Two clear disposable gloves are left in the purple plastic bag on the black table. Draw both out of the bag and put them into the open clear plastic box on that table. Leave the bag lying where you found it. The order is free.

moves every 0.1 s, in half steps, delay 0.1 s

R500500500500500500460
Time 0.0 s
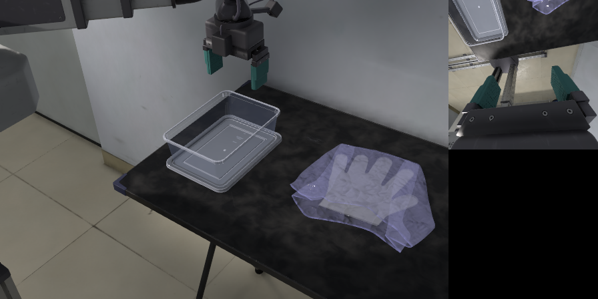C539 R497630472500600500579500438094e472582470

R507500501500506500460
R518500499500514500460
R536500500500526500500
R547500501500534500460
R554500502500540500464
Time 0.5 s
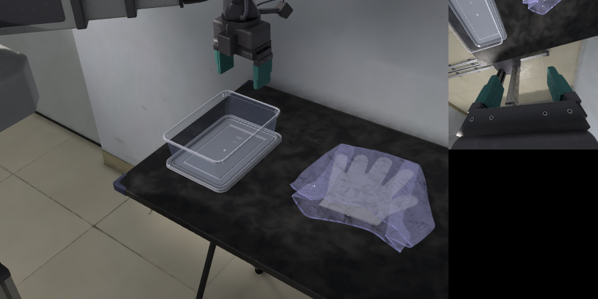C539 R502630472500600500571500429077e476582470

R556500500500542500500
R557500499500542500500
R556500500500542500500
R556500500501542498500
R556500500501542498500
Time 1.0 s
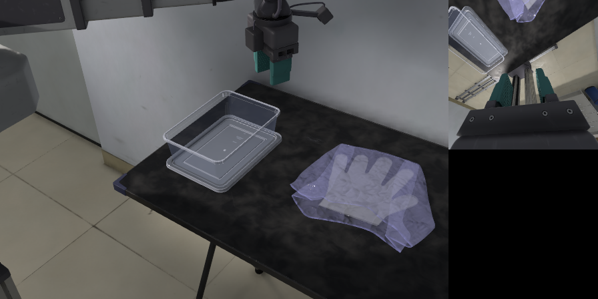C539 R515630472499600500542500409045e489582470

R556500500500542500500
R557500501500542500500
R557500501500542500500
R556500500501542498500
R556500500500542500500
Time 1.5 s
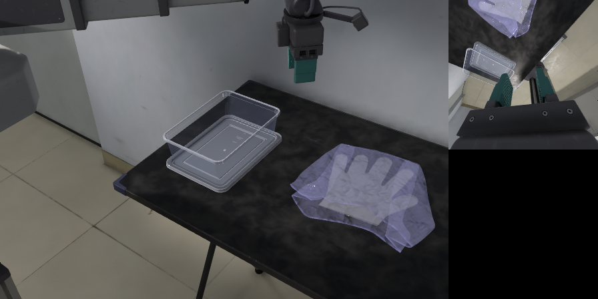C539 R529630473500600500507500400045e503582471

R556500500500542500500
R557500499500542500500
R557500499501542498500
R556500500501542498500
R556500500500542500500
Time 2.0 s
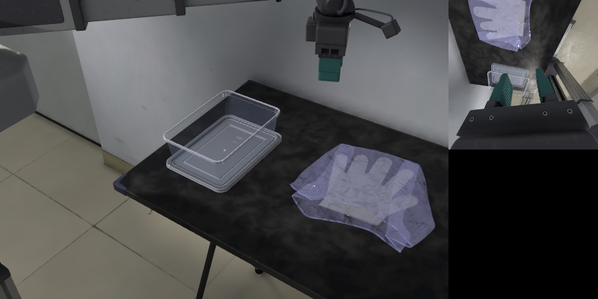C539 R543630473500600501471501404045e517582471

R550500501500538500500
R543500500500530500500
R526500500501520498500
hold
hold
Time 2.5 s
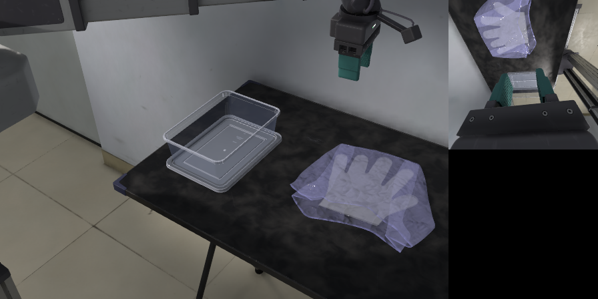C539 R553630473500600501447501415045e528582471

R500500500
R502502501
R502508501e500508503
R500518500e500518503
R500528500e499528502
R500536500e500536500
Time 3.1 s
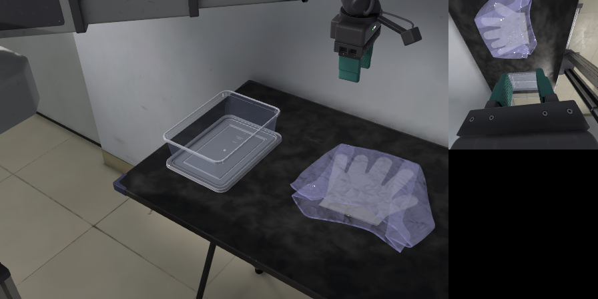C539 R553632473501600501447501415045e528583471

R500544500e500542500
R500552500e500546500
R500560500e500550500
R500562500e500550500
R500562500e499550502
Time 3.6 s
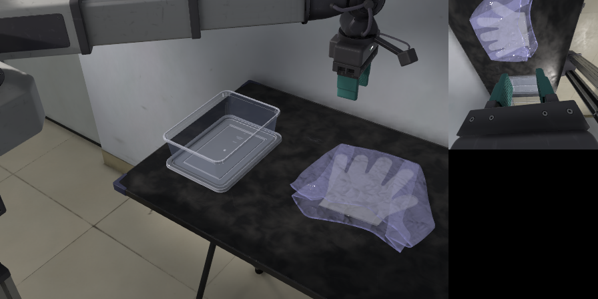C539 R553642473501600501447501415045e528594471

R500562500e500548500
R500562500e500548500
R500564500e500548500
R500564500e500550500
R500564500e500548500
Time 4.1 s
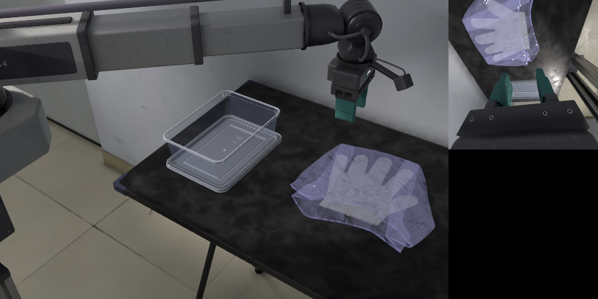C539 R553655473501600501447501415045e528606471

R500564500e500548500
R500564500e500550500
R500564500e500550500
R500562500e500548500
R500562500e500550500
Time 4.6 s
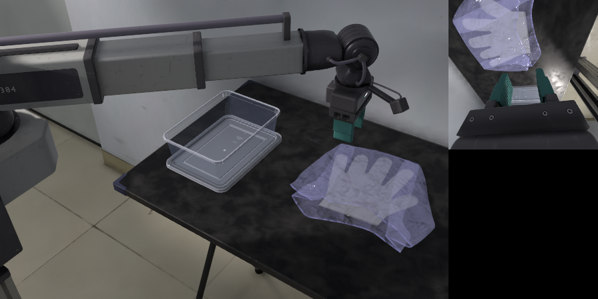C539 R553667473501600501447501415045e528619471

R500564500e500548500
R500562500e500548500
R500562500e500548500
R500564500e500550500
R500564500e500550500
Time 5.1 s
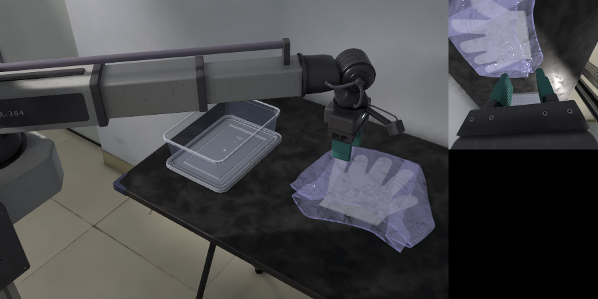C539 R553680473501600501447501415045e528631471

R500564500e500548500
R500562500e500550500
R500562500e500548500
R500562500e500548500
R500562500e500550500
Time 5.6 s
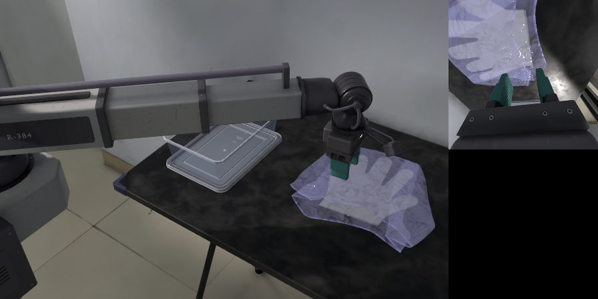C539 R553692473501600501447501415045e528644471

R500558500e500550500
R500550500e500548500
R500538500e500538500
R500524500e500524500
hold
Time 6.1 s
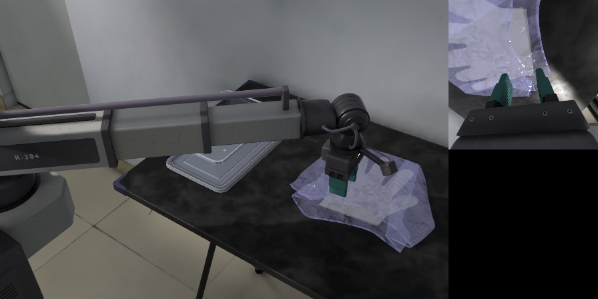C539 R553704473501600501447501415045e528656471

hold
hold
R497500498
R496500495
R496500495
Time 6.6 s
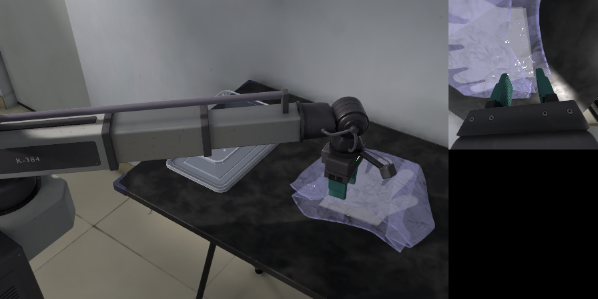C539 R553705473501600501447501415045e528657471

R498500499499500502500
hold
hold
hold
R500504500
R500518500e498518499
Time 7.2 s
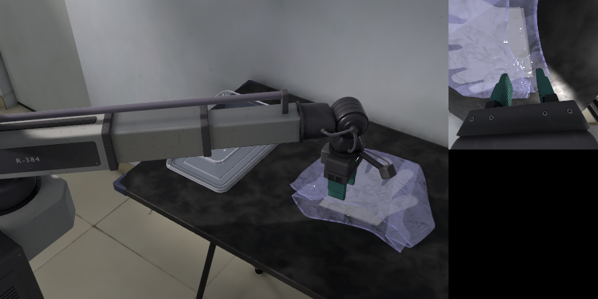C539 R552705472500600501447501415045e527657470

R500536500e498534499
R500552500e498546499
R500558500e498550499
R500554500e498550499
R500542500e498544499
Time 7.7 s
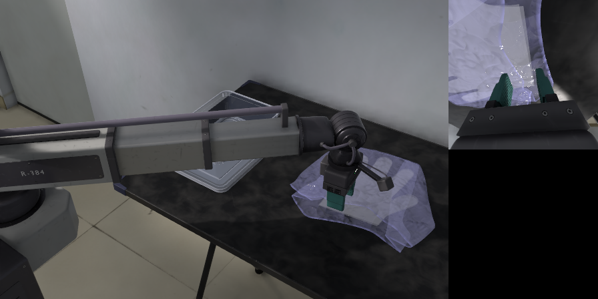C539 R552715472500600501447501415045e527665470

R500524500e498524499
hold
hold
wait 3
R500502500
hold
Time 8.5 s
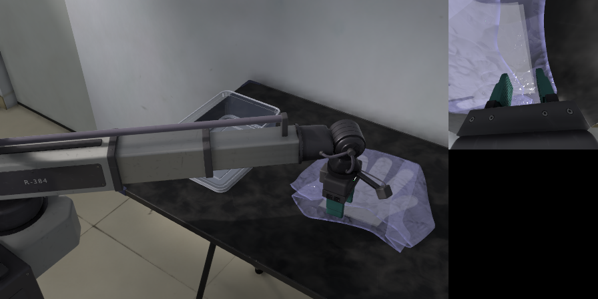C539 R552719472500600501447501415045e527670470

R500504500
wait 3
R500504500500500500490
R500504500500500500490
R500504500500500500490
hold
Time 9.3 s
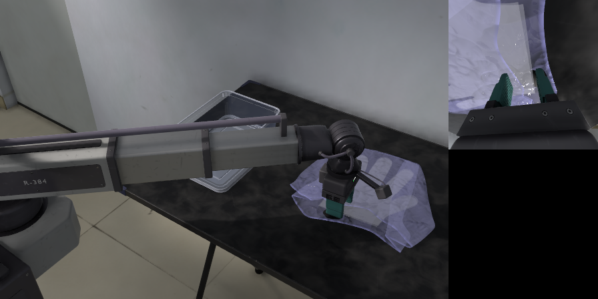C539 R552719472501600501447501415045e527671470

R501504498500500500490
R503504500500500500490
R503504500500500500490
R503504500499500502490
R503504500499500502490
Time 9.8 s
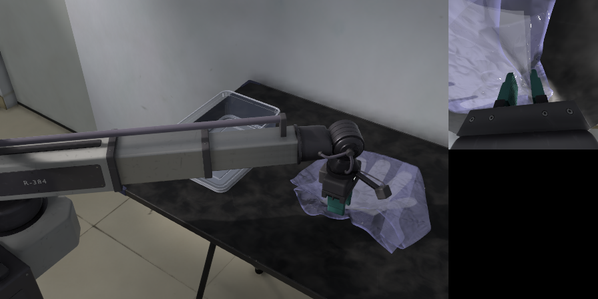C539 R552719472501600501447501415022e527671470

R501504498499500502493
hold
hold
R503504500
R506504505
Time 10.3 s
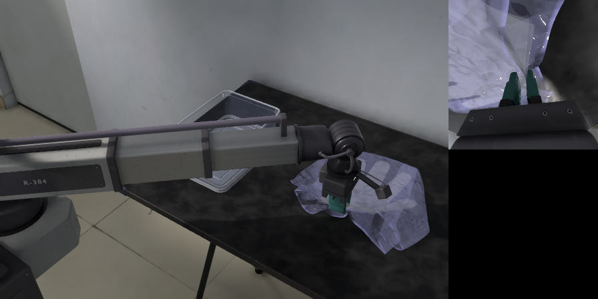C539 R552719472501600501447502415014e527671470

R509504512
R511504516
R512504517
hold
hold
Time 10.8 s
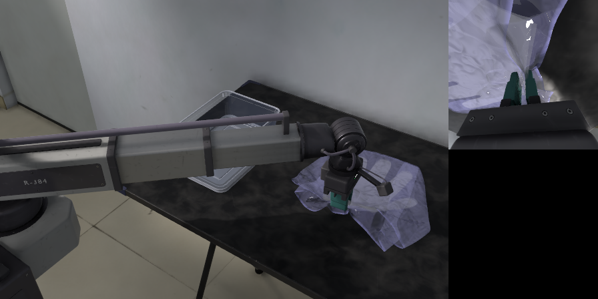C539 R554719475500600501447501415012e529671472

hold
R503504500
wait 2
R503504502
hold
R503502502
R503494502e502490501
R503480502e502478501
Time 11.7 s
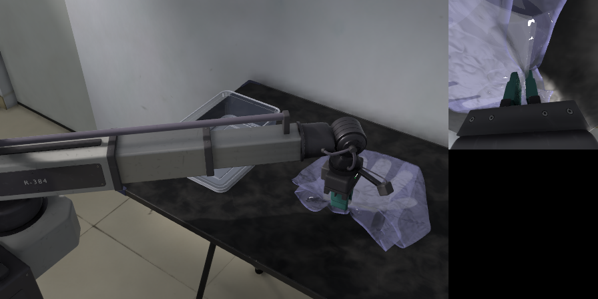C539 R554719475501600501447501415012e529671472

R502470501e502468501
R498470499e500472500
hold
hold
hold
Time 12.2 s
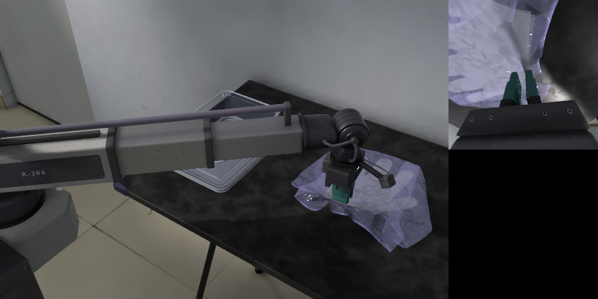C539 R554714475500600501447501415012e529666473

hold
hold
R500500500500500500488
hold
hold
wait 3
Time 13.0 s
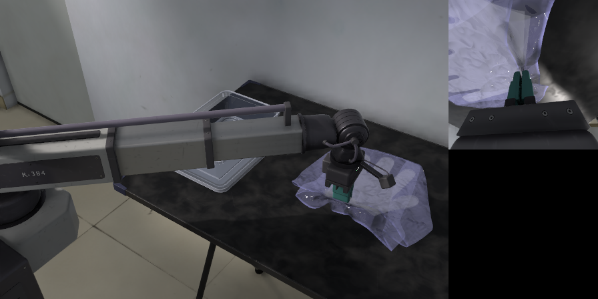C539 R554714475500600501447500415002e529666473

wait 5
R500494500e500494500
R500478500e500478500
R500460500e500462500
R500444500e500452500
R500438500e500450500
R500438500e500450500
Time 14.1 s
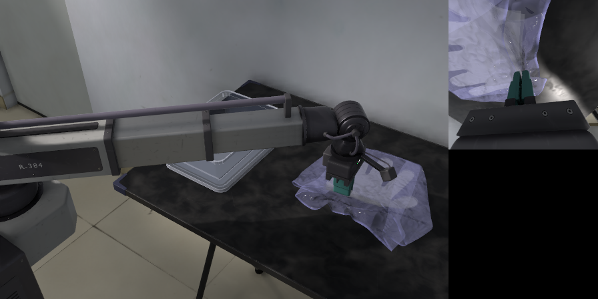C539 R554708475500600501447501415002e529659473

R500442500e500452500
R500454500e500454500
hold
R500492500
hold
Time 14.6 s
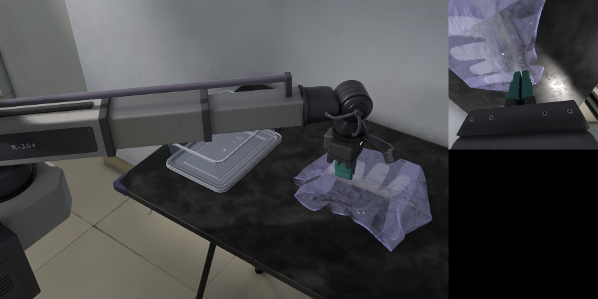C539 R554697475500600501447501415002e529648473

hold
hold
hold
hold
hold
hold
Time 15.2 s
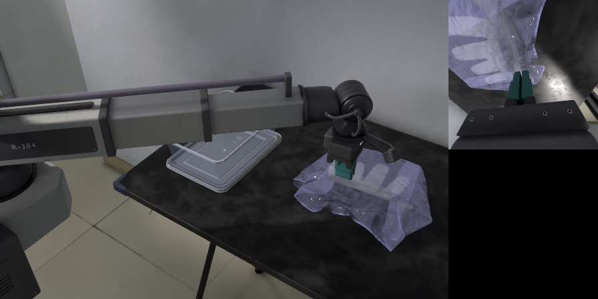C539 R554697475500600501447501415002e529649473

hold
hold
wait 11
R493500487
R482500471
R470498454
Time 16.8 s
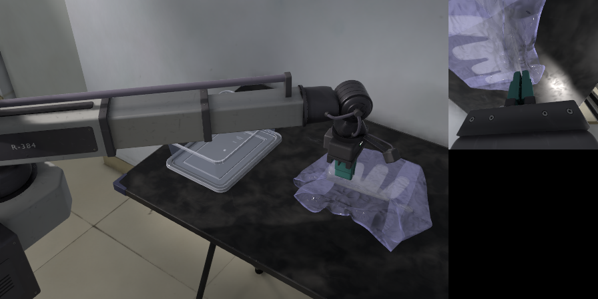C539 R554697474500600500447500415002e529649472

R463498443
R461500439
R461500437
R461500437
R461500437
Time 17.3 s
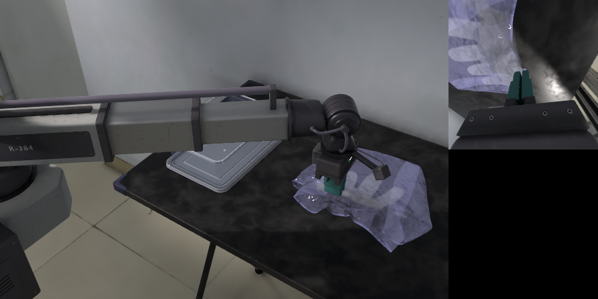C539 R545697461500600501447501415002e520648461

R461500437
R461500437
R466500446
R475500460
R486502479
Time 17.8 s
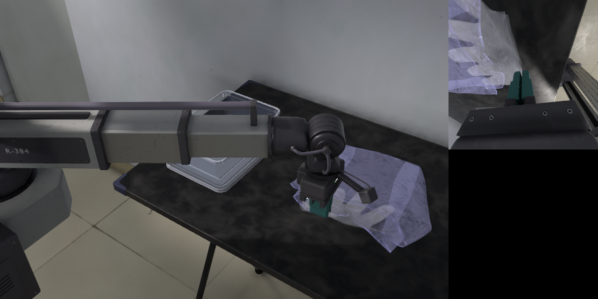C539 R536697446500600501447501415002e511648448

hold
hold
hold
hold
hold
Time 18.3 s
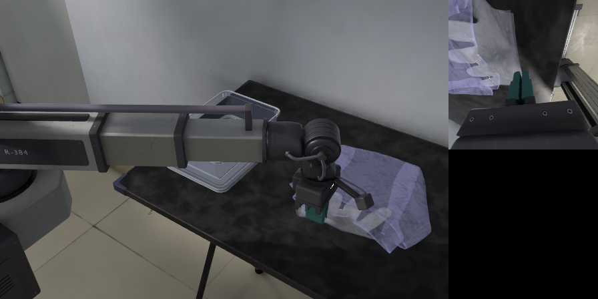C539 R534697443500600501447500415002e509649446

hold
hold
R500498500
R500492500e498492499
R500482500e498482499
R500470500e498470499
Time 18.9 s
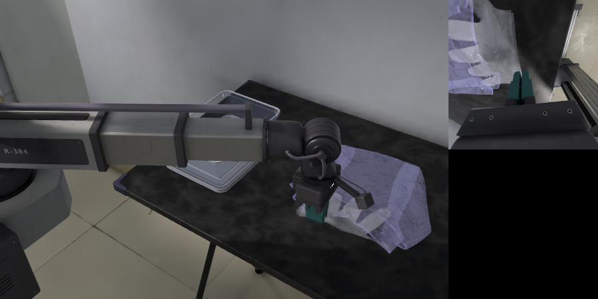C539 R534696443500600501447501415002e509648446

R500460500e498460499
R500452500e498454499
R500442500e498452499
R500436500e498450499
R500438500e498452499
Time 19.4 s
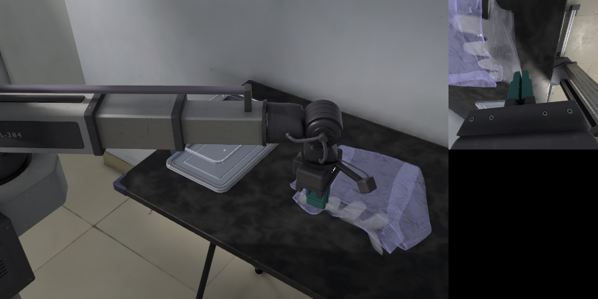C539 R534686443500600501447501415002e509639446

R500436500e498452499
R500438500e498452499
R500438500e498450499
R500438500e498450499
R500440500e498452499
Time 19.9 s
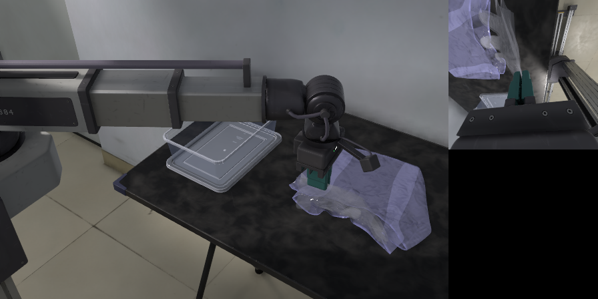C539 R534673443500600501447501415002e509626446

R500436500e498452499
R500436500e498450499
R500438500e498452499
R500436500e498452499
R500438500e500450500
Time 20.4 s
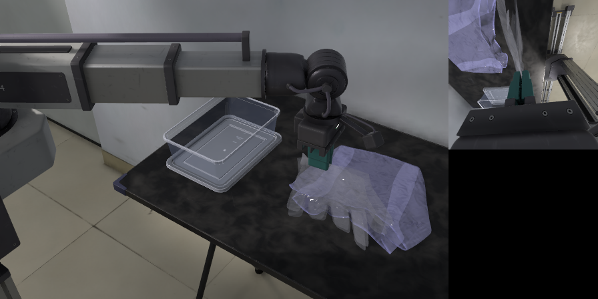C539 R534661443500600501447501415002e509614446

R500438500e500450500
R500436500e500450500
R500438500e500450500
R500438500e498450499
R500440500e500452500
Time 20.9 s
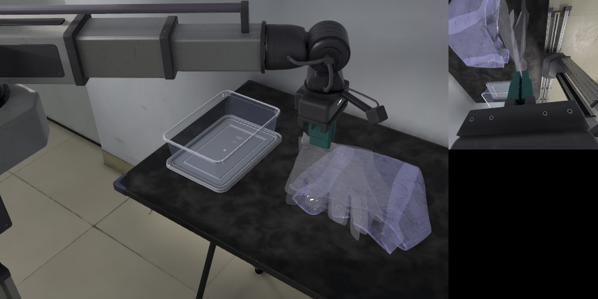C539 R534649443500600501447501415002e509601446

R500446500e500452500
R500454500e500454500
R500468500e500468500
hold
hold
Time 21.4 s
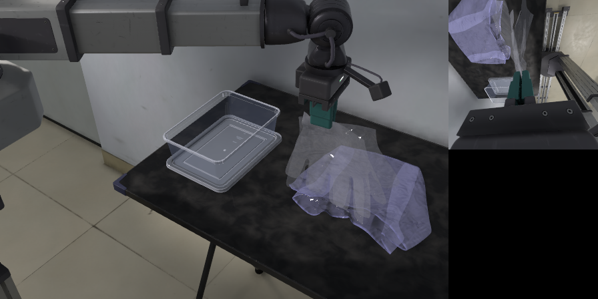C539 R534638443500600501447500415002e509590446

hold
hold
hold
hold
hold
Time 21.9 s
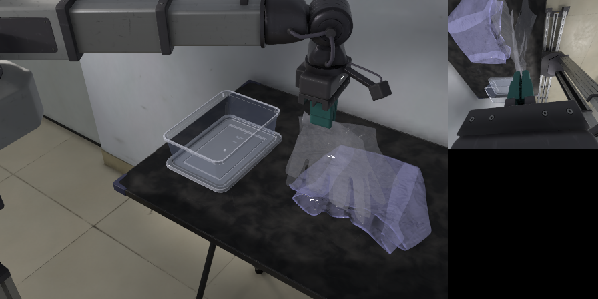C539 R534638443500600501447501415002e509590446

hold
hold
hold
hold
R489500517500492500500
R479500537500482500500
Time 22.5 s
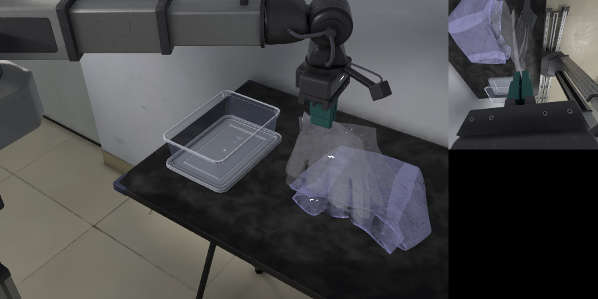C539 R534638443500600501447500415002e509590446

R466500560500470500500
R458500574500462500500
R453500580500458500500
R451500583500458500500
R452500582502458501500
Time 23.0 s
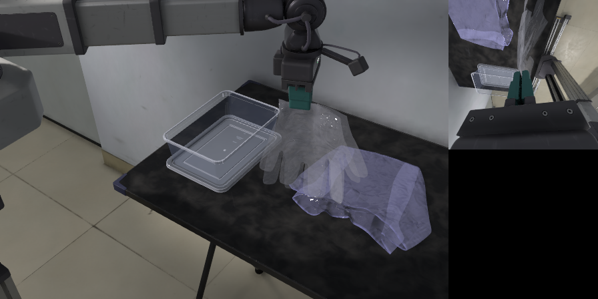C539 R525638459500600500473500404002e501590458

R452500582502458501500
R452500582502458501500
R451500583500456500500
R451500583500458500500
R453500580500458500500
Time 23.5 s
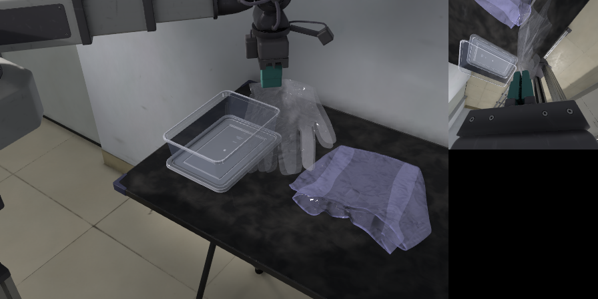C539 R513638479500600500510500400002e489590474

R453500580502458501500
R453500583502458501500
R453500583500458500500
R453500583501458498500
R452500582503458500500
